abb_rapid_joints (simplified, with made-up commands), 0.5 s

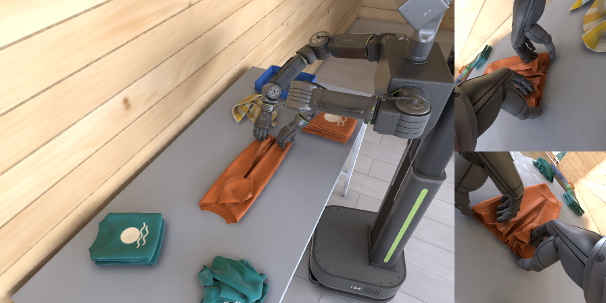R joints 77 33 -109 81 115 -33 -53, 517 -73 14, 0 1 -100, 16 99 1, 37, tips 12 15 105, 18 64 105, 3 64 105, -10 65 102, -24 66 92. L joints 89 -11 -130 95 60 -81 148, 419 -53 14, 1 1 -100, -87 -50 -1, 36, tips 13 -15 105, 18 -63 105, 4 -64 105, -10 -65 102, -23 -66 91. Torso joints 741. Base. Camera 334 1044 981, 23 -69 -68, -96 -27 -5
T_ROB_R: MoveAbsJ [76.6,33.3,-109.1,81.2,115.0,-33.0,-52.6], v10, fine, tool0;
T_ROB_R: g_MoveTo 36.7;
T_ROB_R: Set_thumb [12.5,14.6,104.6];
T_ROB_R: Set_index [17.8,64.1,105.5];
T_ROB_R: Set_middle [3.5,63.8,104.6];
T_ROB_R: Set_ring [-10.3,64.8,102.2];
T_ROB_R: Set_little [-23.6,66.4,91.5];
T_ROB_L: MoveAbsJ [89.0,-10.8,-129.9,94.6,60.5,-81.1,148.1], v10, fine, tool0;
T_ROB_L: g_MoveTo 35.8;
T_ROB_L: Set_thumb [12.9,-15.2,104.7];
T_ROB_L: Set_index [17.9,-63.5,104.9];
T_ROB_L: Set_middle [3.6,-63.6,104.7];
T_ROB_L: Set_ring [-10.4,-64.7,102.3];
T_ROB_L: Set_little [-22.9,-65.7,91.3];
Set_torso [741.0];
Set_base [0.0,0.0,0.0];

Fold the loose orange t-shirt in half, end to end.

T_ROB_R: MoveAbsJ [76.3,32.0,-109.1,80.0,114.9,-33.1,-52.2], v20, fine, tool0;
T_ROB_R: g_MoveTo 19.8;
T_ROB_R: Set_thumb [12.6,24.1,104.6];
T_ROB_R: Set_index [17.8,54.8,105.5];
T_ROB_R: Set_middle [3.4,55.6,105.0];
T_ROB_R: Set_ring [-10.3,55.6,102.2];
T_ROB_R: Set_little [-22.9,56.3,91.5];
T_ROB_L: MoveAbsJ [88.2,-9.4,-129.4,94.0,59.4,-80.7,146.8], v20, fine, tool0;
T_ROB_L: g_MoveTo 19.2;
T_ROB_L: Set_thumb [13.1,-24.2,104.7];
T_ROB_L: Set_index [18.0,-54.7,105.4];
T_ROB_L: Set_middle [3.6,-55.9,105.0];
T_ROB_L: Set_ring [-10.4,-55.7,102.3];
T_ROB_L: Set_little [-23.0,-55.6,91.4];
Set_torso [739.7];
Set_base [0.0,-0.1,0.0];
